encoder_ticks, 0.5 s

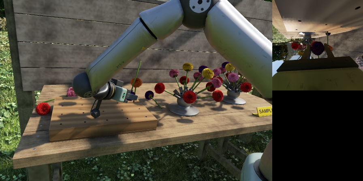R joints -16 46 3 89 121 -92 141, 569 -29 110, -11 -93 -36, 99 -11 0, 43. Torso joints 422. Base. Camera 205 537 349, 49 -82 -30, -84 -53 8
1867,2573,2080,3061,3420,1000,3647,43,422,0,0,2048

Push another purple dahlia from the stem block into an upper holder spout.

1876,2551,2075,3087,3397,1012,3616,39,422,0,0,2048
